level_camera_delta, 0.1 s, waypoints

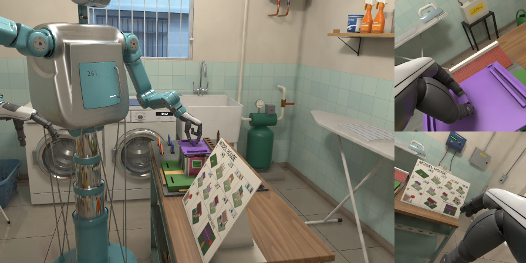R -467 320 985, 33 92 21, 94 -30 -18, 96, tips 15 -12 123, 21 106 124, 4 106 125. L 3 475 1510, 6 97 -25, -98 0 -21, 4, tips 15 -33 124, 16 -59 125, 7 -44 63. Base. Camera 1450, 1 27 96, 100 -4 0

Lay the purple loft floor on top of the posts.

R500500500t500500500 L499508500500500500496t501489497i502510497m500500500 B500500500
